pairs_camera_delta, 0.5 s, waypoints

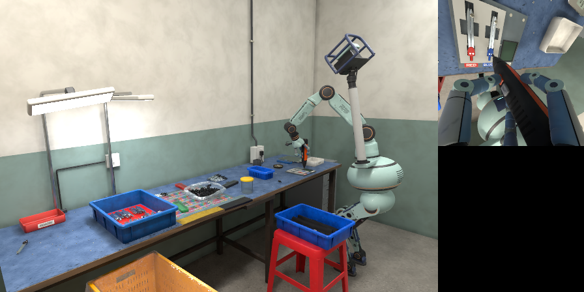R 651 61 2183, 51 77 37, 75 -62 25, 39, tips 0 -28 145, 24 13 146, -25 13 146. Base. Camera 622, -3 -98 -18

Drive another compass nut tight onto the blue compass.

position x=+0 y=-1 z=+0 grip=-15 thumb thumb_x=+0 thumb_y=+2 thumb_z=-1 index index_x=-25 index_y=-4 index_z=-11 middle middle_x=+25 middle_y=-4 middle_z=-11 | base forward=+0 left=+0 turn_left=+0.0
